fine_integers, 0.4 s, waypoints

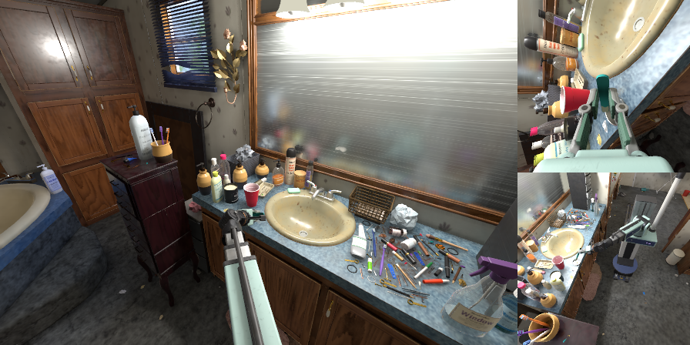R 499 -544 93, 7 -87 -48, -40 41 -82, 17. Base. Camera 10 97 749, 53 -71 -46, -80 -60 0
49912,-54370,9315,5839,-25162,15175,1698,0,0,0

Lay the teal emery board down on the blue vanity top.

44448,-54615,8932,2101,-29735,11013,0,-11,-1,0
